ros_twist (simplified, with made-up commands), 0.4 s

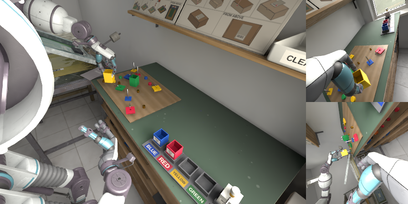R 224 25 908, -29 82 50, 51 57 -64, 119, tips 21 -14 152, 30 130 154, 6 130 154. L 438 385 930, 0 0 -100, -77 64 0, 26, tips 21 -25 153, 22 -88 155, 9 -54 80. Base. Camera 171 -463 1395, 45 63 -63, 83 -56 3

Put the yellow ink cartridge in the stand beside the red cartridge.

right_twist: {linear: {x: 0.000, y: 0.000, z: 0.000}, angular: {x: 0.00, y: 0.00, z: 0.00}}
right_gripper: {position: 0.119}
right_thumb: {thumb_x: 0.000, thumb_y: 0.000, thumb_z: 0.000}
right_index: {index_x: 0.000, index_y: 0.000, index_z: 0.000}
right_middle: {middle_x: 0.000, middle_y: 0.000, middle_z: 0.000}
left_twist: {linear: {x: 0.016, y: -0.286, z: 0.029}, angular: {x: -0.01, y: -0.01, z: -0.94}}
left_gripper: {position: 0.011}
left_thumb: {thumb_x: 0.000, thumb_y: 0.000, thumb_z: 0.000}
left_index: {index_x: 0.000, index_y: 0.000, index_z: 0.000}
left_middle: {middle_x: 0.000, middle_y: -0.003, middle_z: -0.003}
cmd_vel: {linear: {x: 0.000, y: 0.000}, angular: {z: 0.000}}
